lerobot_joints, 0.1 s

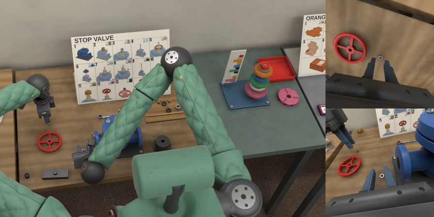R joints 103 -1 -121 126 -144 99 136, 575 164 821, 87 1 -50, 1 -100 0, 25. L joints 111 51 -123 108 -80 67 -42, 747 281 832, 0 -7 -100, 100 -6 0, 25. Torso joints 554. Base. Camera -459 309 2437, 56 -25 -79, -29 -95 10
{"right_j1.pos": 102.6, "right_j2.pos": -0.9, "right_j3.pos": -121.0, "right_j4.pos": 126.1, "right_j5.pos": -144.5, "right_j6.pos": 99.2, "right_j7.pos": 136.1, "right_grip.pos": 23, "left_j1.pos": 110.7, "left_j2.pos": 50.6, "left_j3.pos": -123.3, "left_j4.pos": 108.0, "left_j5.pos": -80.1, "left_j6.pos": 66.8, "left_j7.pos": -41.8, "left_grip.pos": 23, "t1.pos": 553.6, "forward.pos": 0.0, "left.pos": 0.0, "turn_left.pos": 0.0}

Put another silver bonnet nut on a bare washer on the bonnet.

{"right_j1.pos": 102.3, "right_j2.pos": -1.2, "right_j3.pos": -123.0, "right_j4.pos": 125.9, "right_j5.pos": -146.7, "right_j6.pos": 97.4, "right_j7.pos": 136.3, "right_grip.pos": 23, "left_j1.pos": 110.8, "left_j2.pos": 50.7, "left_j3.pos": -123.3, "left_j4.pos": 108.0, "left_j5.pos": -80.0, "left_j6.pos": 67.0, "left_j7.pos": -41.9, "left_grip.pos": 23, "t1.pos": 550.8, "forward.pos": 0.1, "left.pos": 0.0, "turn_left.pos": 0.0}
